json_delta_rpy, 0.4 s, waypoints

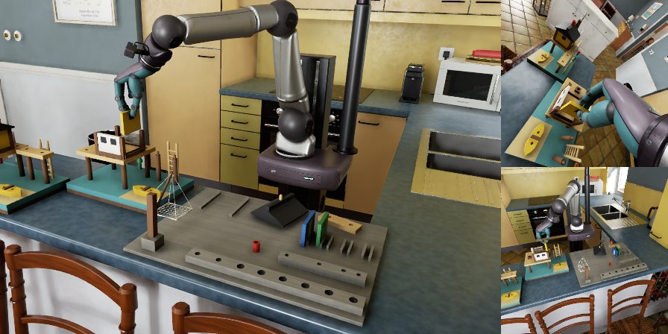R 500 -315 240, 0 -4 -100, -3 -100 4, 4, tips 15 37 124, 24 56 126, 7 56 125, -10 43 56, -22 42 51. Base. Camera 1315 393 496, -85 -37 -36, -41 91 3

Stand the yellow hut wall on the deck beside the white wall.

{"arm": {"position": {"x": 0.3, "y": 0.4, "z": -12.6}, "rotation": {"roll": -0.2, "pitch": 0.1, "yaw": -0.2}, "grip": 0.00, "thumb": {"thumb_x": 1.1, "thumb_y": 10.4, "thumb_z": -3.2}, "index": {"index_x": -1.3, "index_y": -5.4, "index_z": -2.8}, "middle": {"middle_x": -0.9, "middle_y": -5.2, "middle_z": -2.0}, "ring": {"ring_x": -0.1, "ring_y": 0.2, "ring_z": -0.1}, "little": {"little_x": 0.4, "little_y": 0.0, "little_z": -0.1}}, "base": {"forward": -0.2, "left": 0.0, "turn_left": 0.0}}
